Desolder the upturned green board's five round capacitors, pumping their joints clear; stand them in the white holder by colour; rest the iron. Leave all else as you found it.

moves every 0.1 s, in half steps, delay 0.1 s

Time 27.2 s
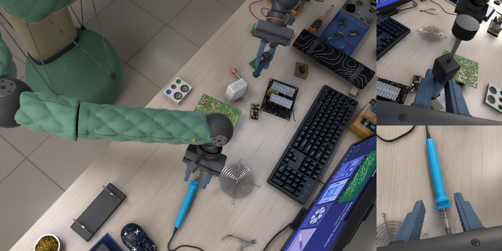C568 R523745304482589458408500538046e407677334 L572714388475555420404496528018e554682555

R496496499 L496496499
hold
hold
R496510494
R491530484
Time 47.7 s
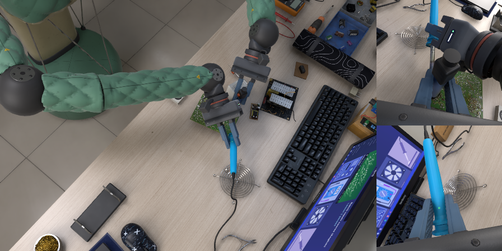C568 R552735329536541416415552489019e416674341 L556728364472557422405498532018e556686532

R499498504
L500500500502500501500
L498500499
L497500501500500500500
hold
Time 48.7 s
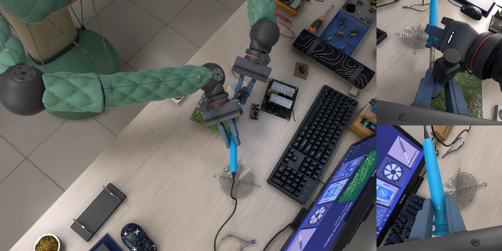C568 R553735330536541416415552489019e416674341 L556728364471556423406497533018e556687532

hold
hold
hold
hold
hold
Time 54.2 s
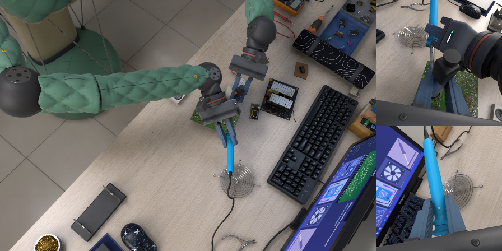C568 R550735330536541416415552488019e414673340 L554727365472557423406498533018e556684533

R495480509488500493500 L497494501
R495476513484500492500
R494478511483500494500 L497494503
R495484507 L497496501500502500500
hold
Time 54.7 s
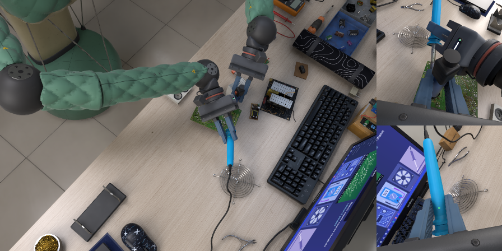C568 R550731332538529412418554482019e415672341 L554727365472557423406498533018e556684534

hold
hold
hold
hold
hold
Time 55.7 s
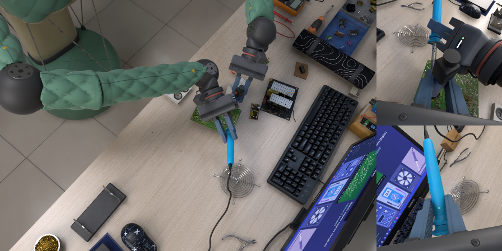C568 R550731332539528412418554481019e415672341 L554728366472557423406498533018e556685534

R498498506
L496498499500500500500
R497496501
hold
hold
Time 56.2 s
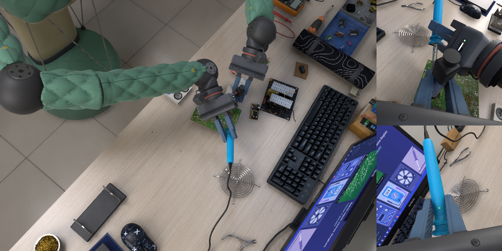C568 R549731333539528412418554481019e415672341 L554728366472557423405498532018e556685534

R497496501 L497498501499500502500
R499496502
L497498501499500502500
hold
R497496501501502498500
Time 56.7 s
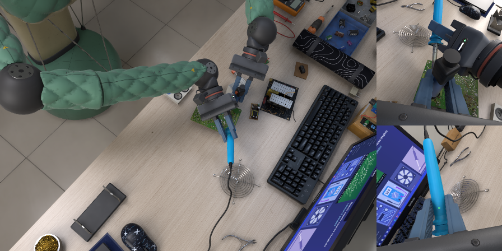C568 R550731333539528412418554481019e415672341 L555728366471556422405497532018e556686534

hold
hold
hold
hold
hold
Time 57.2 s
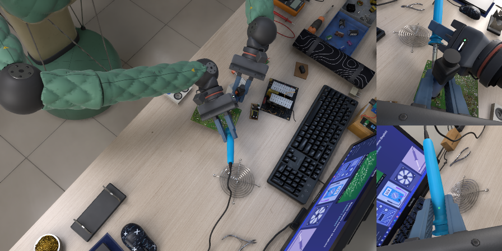C568 R550731333539528412418554481019e415672341 L555728366471556422405497532018e556686534

hold
hold
hold
hold
hold
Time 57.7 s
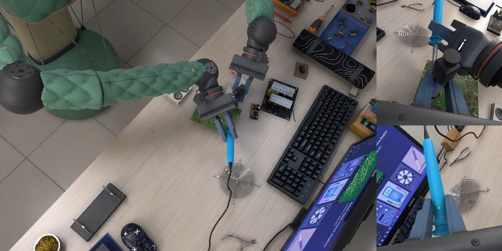C568 R550731333539528412418554481019e415672341 L555728366471556422405497532018e556686534

hold
L492500497503500492500
L487500495507500488500
L489500496506500489500
hold
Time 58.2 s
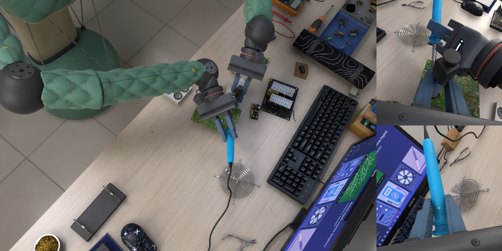C568 R550731333539528412418554481019e415672341 L553728365475560424405501532018e556683533

hold
hold
R497490497 L500492500499500504500
R495480492497500501500 L502484501497502508500
R490448481489494507500e494476500 L498482493506506500500
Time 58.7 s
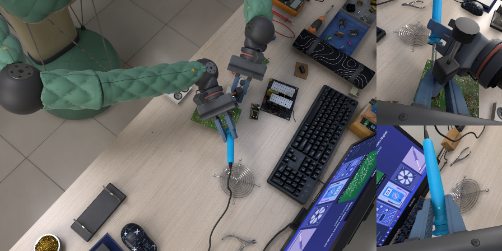C568 R550730333539528412418555481019e415672341 L554728365474559424405499532018e555683533

R482418472480488514500e480450497 L493484485517512489500
R478400466477486517500e470438495 L485484477524516481500
R478400466474484518500e471440498 L484488479527516478500
R481400465474484518500e468440499 L488488481529516479500
R486406469474486518500e473444503 L492488482527514480500
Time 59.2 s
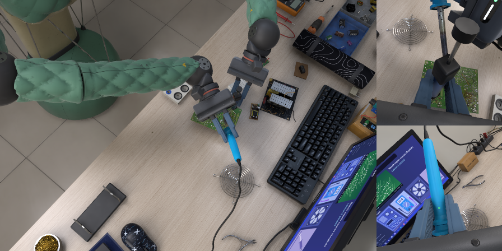C568 R546710325546517413415538463019e407657339 L552725361473574438410503543018e554676523

R509440493483492511500 L493492489517508489500
R534476517 L497494497506504496500
R538520529
R524548522
R511562517 L496496499
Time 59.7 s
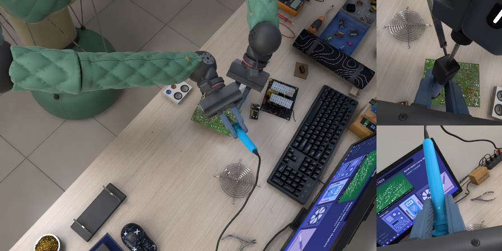C568 R551703326549513414415529456019e408650342 L552725359474581447413504549018e552670514

R505560515e535548509
R502540511e532534512
R499514508
R494482500 L494482498498500499500
R486462493
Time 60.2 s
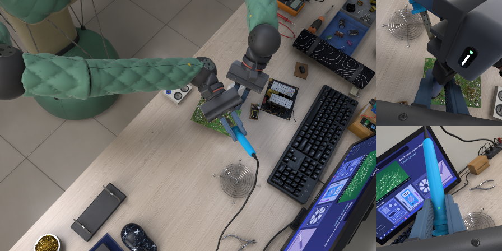C568 R553712328550515415416531456019e411655342 L552726359475581448413504549018e552670514

R468470484
R457496478501500498500 L497496501497498501500
R471530487512506491500e498534487 L504500508489494507500
R499552504520512486500e530558500 L510502512481488512500
R517566519524516481500e548574509 L517502519475484516500
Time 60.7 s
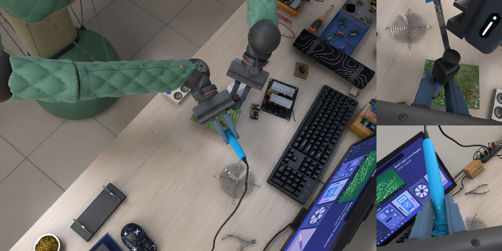C568 R547711325548515414415534459019e406654339 L552724360475578443411504546018e553671516

R518568520524516481500e545576510 L515504518474484518500
R515566518526516482500e543574511 L511500517474484518500
R511560517526514482500e539574510 L509500516474486518500
R506542517516508487500e532554512 L504500512483490513500
R503520516506504496500e524536511 L502504505492496505500
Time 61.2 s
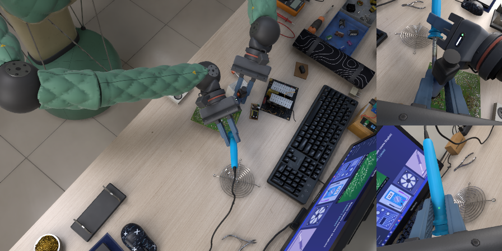C568 R551729329539528412418554480019e414670341 L556726364473559424406499533018e555682530

R498504510e516522508 L496502499
R497498503500500500500e514514507 L498498499
hold
hold
L497496501
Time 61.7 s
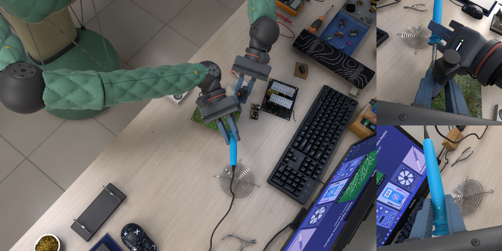C568 R552731331539528412418555481019e416672342 L557727364473558423405498532018e556685532

hold
hold
R497496503 L497502501
R498498506 L497506501502498501500
R500498506 L499504502501498503500
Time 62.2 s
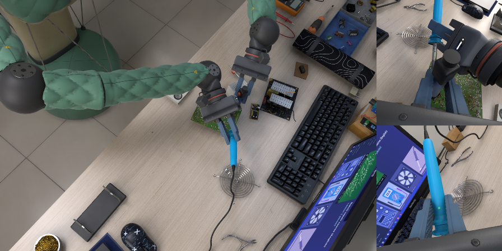C568 R552731331539528412418555481019e416672342 L557728365473558423405498532018e556685533

R500498506
L497498501499500502500
L497498501
hold
hold
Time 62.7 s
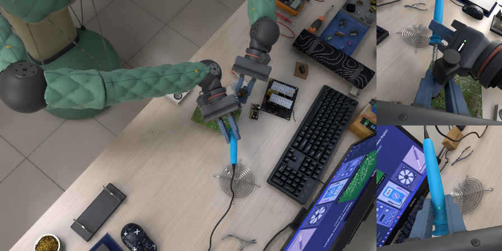C568 R552731332539528412418555481019e417672342 L557728365472557423405497532018e556686533

hold
R499496504
hold
hold
R497498501
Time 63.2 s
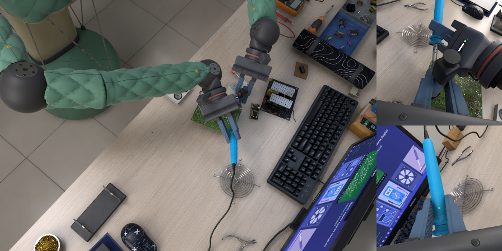C568 R552731332539528412418554481019e417672342 L557728365472557423405497532018e556686533

hold
hold
hold
hold
hold
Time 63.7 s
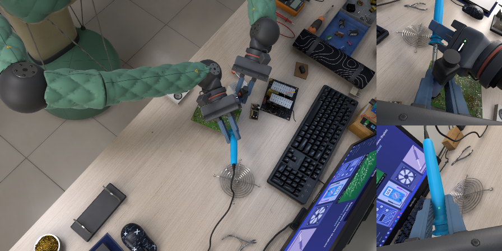C568 R552731332539528412418555481019e417672342 L557728365472557423405497532018e556686533

hold
hold
hold
hold
hold
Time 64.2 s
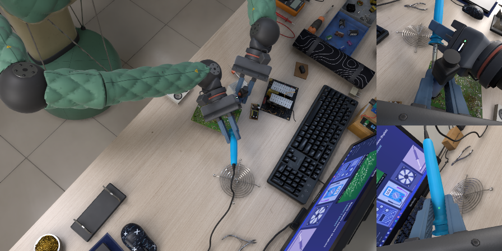C568 R552731332539528412418555481019e417672342 L557728365472557423405497532018e556686533

hold
L492498497502500494500
L489498496504500489500
L489498496504500489500e498486476
L492498497501500496500e499496480
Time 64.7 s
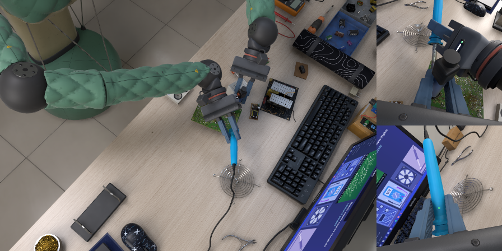C568 R552731333539528412418555481019e417672342 L556728364475560424405501531018e556683532

R496490499 L499492502498500506500e501520485
R495478492499500502500 L502484501498502510500e501528485
R486446476491496507500 L494482487506506500500
R472418460480490514500 L479486471517512487500
R462400448475486516500e458436487 L469486463525516479500
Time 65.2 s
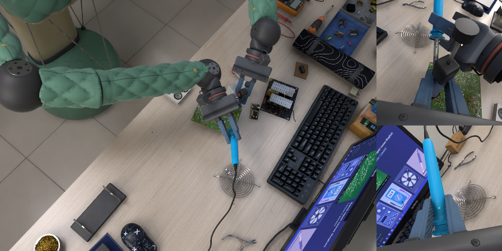C568 R551725329540526412417551477019e415670341 L556727363472561426406498534018e555682531

R461400449474484518500e455436488 L470486466527516480500
R465398451474484518500e453438489 L476488468527516480500
R472408460474484518500e460448494 L478490468526514482500
R504438484483490511500 L486492480517510487500
R532474512
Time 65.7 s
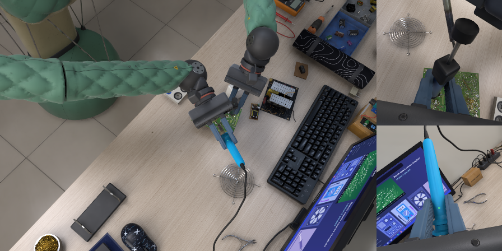C568 R543701318549513414415530456019e401650337 L550724354475580446412504547018e552670512

R537520526 L501496503
R521548523
R511562517e541548509
R507562515e541546511
R502540511
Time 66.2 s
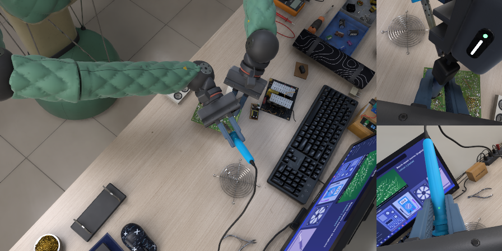C568 R550709322550514415416530456019e407654340 L550725354475582448412504548018e551669509

R499516508
R494480500
R486460493
R469470485 L494486498498500499500
R457496478499502497500 L497496501497498501500
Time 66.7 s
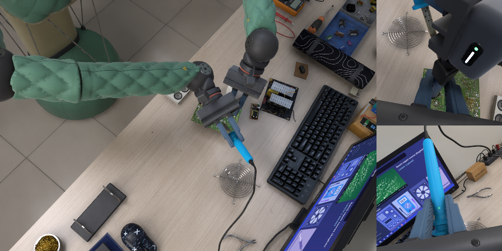C568 R549708322550513414415529456019e407654340 L549724354475581448413504548018e551668509

R473530488509506493500e500534489 L502500505489492507500
R499554504520512486500e528556500 L510502512481488512500
R517564519526516482500e548570509 L516502521475486516500
R518568521527516480500e546576508 L516502521474484518500
R514564520526516482500e541576509 L511502517474484518500
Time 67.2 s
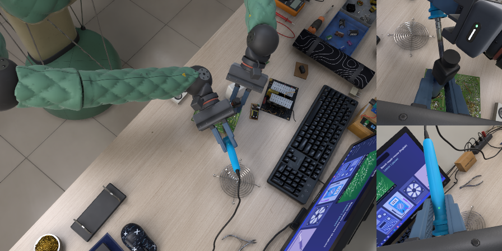C568 R547719321544520412416543468019e407661338 L552725357474571435408503540018e553673517

R511562517523514483500e541572511 L510498514475484516500
R507542515515510488500e534552512 L505502510483490513500
R503520516 L502504507
L497504501
hold
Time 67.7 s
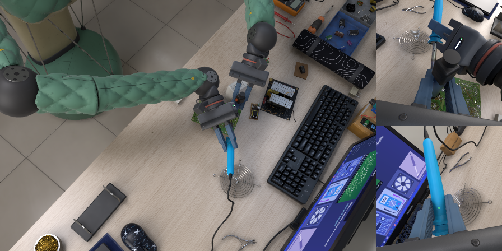C568 R549731326538529412418554482019e413672339 L554727359473558423405498532018e555683527

R497496501
hold
hold
R498496499
hold
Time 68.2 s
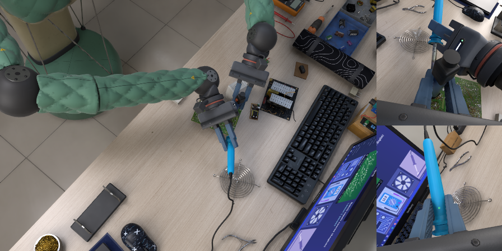C568 R550731326538528412418554482019e414672339 L554727359473558423405498531018e555683527

hold
R497498503 L497500501
R498498506501498498500 L499504502
R500498506 L499504502499502502500
R498498506 L499498502
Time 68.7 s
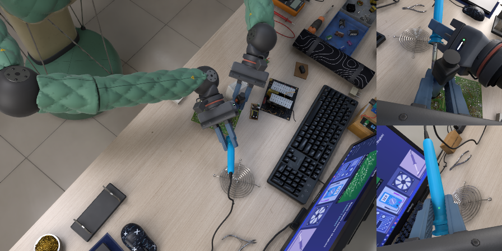C568 R550731327539529413419555481019e413672339 L555728359473558423405498532018e555683527

R499498504
hold
hold
hold
R497496501 L498498499499500502500
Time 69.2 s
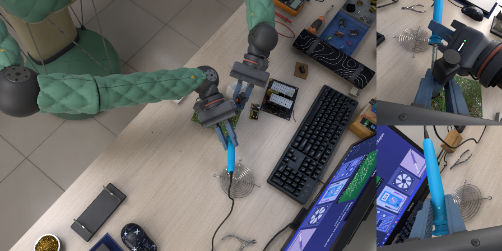C568 R550731327539528413419555481019e414672339 L555728360472557423405497532018e555685528

hold
R499496504
hold
hold
hold
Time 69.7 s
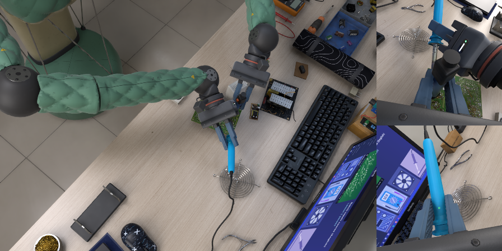C568 R550731327539528412418555481019e414672340 L555728360471557423405496532018e555685528

hold
hold
hold
hold
hold
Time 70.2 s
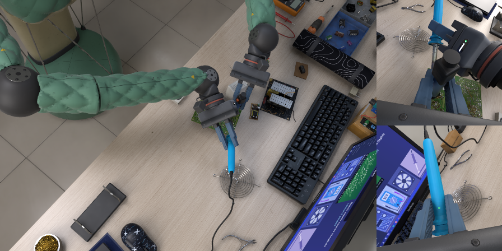C568 R550731327539528412418555481019e414672340 L555728360471557423405496532018e555685528

hold
hold
hold
hold
hold
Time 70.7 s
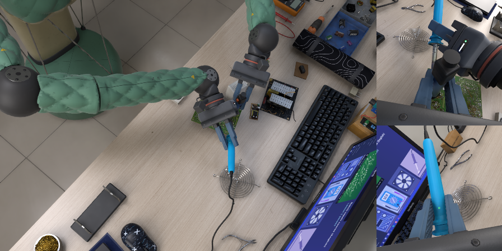C568 R550731327539528412418555481019e414672340 L555728360471557423405496532018e555685528

L492498497503500492500
L487498495505500487500
L487498495504500489500
R497496501 L494496498
R499490497 L501490503496500505500
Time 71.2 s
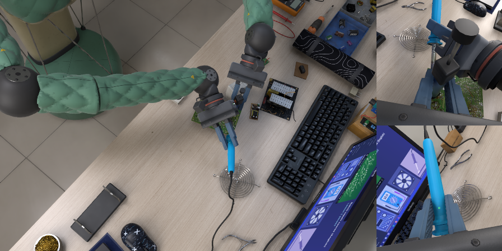C568 R550731327540528413419555481019e414673340 L554728359475561425405501532018e555681526

R494480493499500502500 L504484501497500509500
R482448485491496507500 L493484495506506500500
R471418474480490514500e474448495 L479484488517512487500
R462400469475486516500 L469484485524516481500
R464400472474484518500 L473486488527516480500
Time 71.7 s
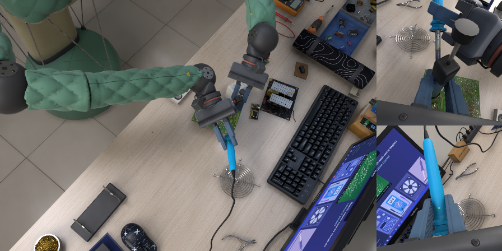C568 R547720323542523412416547472019e409665338 L552726358472566430407501537018e555680523

R465402472474484518500 L475490487527516480500e482456427
R473406475474484518500 L477492487527514480500
R500436494483490511500e498468510 L484492492517510487500
R532476518e542500524
R538518529 L501498503
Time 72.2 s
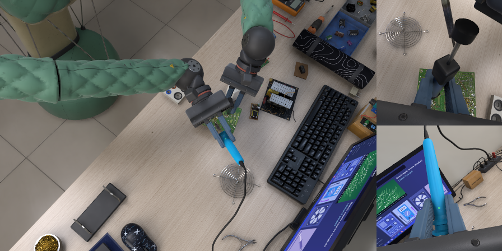C568 R543700319550513415416530455019e398649336 L547724355475581447413505548018e551668511

R525548524
R511562517
R507562515
R502540511
R499514508
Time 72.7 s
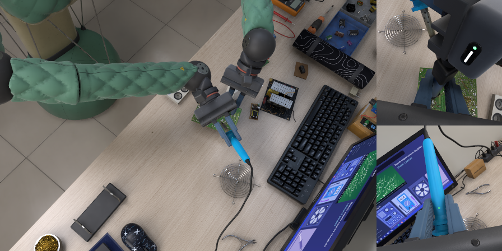C568 R548712323550515415416531456019e406655339 L548726355475582448413504548018e551668510

R494480500e516498510 L494482498498500499500
R486460493
R468468484 L494486498
R455496477498502499500 L497498501498498499500
R471530485509506493500 L502500505489494507500
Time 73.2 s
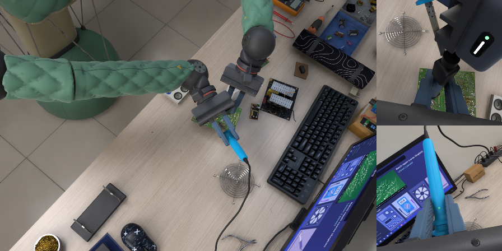C568 R545707322550513414416529455019e404653338 L547724355475581447413505548018e551667510

R499554504520512486500 L510500512480488514500
R517566519526516482500e549572507 L517504519474484518500
R518564521527516480500e547566511 L516502521474484518500
R514566520527516480500 L510500519474484518500
R513562517523516483500 L509498516475486516500
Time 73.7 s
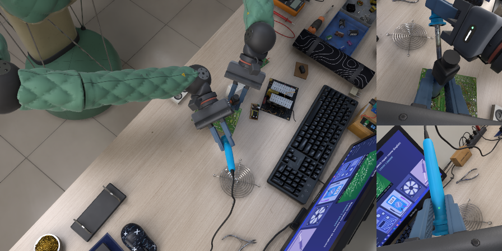C568 R546722324542523413417547472019e407663337 L551725358473567431407501537018e554675521

R507542515515510488500 L505504510483490511500
R505520517 L502506505493496506500
R498504510
hold
hold
